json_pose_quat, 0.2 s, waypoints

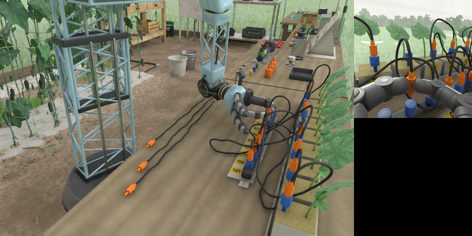R 778 157 93, 99 -11 -5, -11 -99 0, 5, tips 0 -18 158, 30 111 167, 0 11 160, -30 102 172. Base. Camera 1195 -618 495, -66 60 -45, 67 74 1
{"arm": {"position": [0.778, 0.157, 0.093], "rotation": [0.039, 0.722, -0.041, 0.690], "gripper": 0.005, "thumb": [0.000, -0.018, 0.158], "index": [0.030, 0.111, 0.167], "middle": [0.000, 0.011, 0.160], "ring": [-0.030, 0.102, 0.172]}, "base": [0.000, 0.000, 0.000]}

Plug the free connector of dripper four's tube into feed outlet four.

{"arm": {"position": [0.778, 0.157, 0.091], "rotation": [0.039, 0.723, -0.040, 0.689], "gripper": 0.000, "thumb": [0.000, -0.001, 0.148], "index": [0.030, 0.104, 0.173], "middle": [0.000, -0.015, 0.143], "ring": [-0.030, 0.101, 0.173]}}
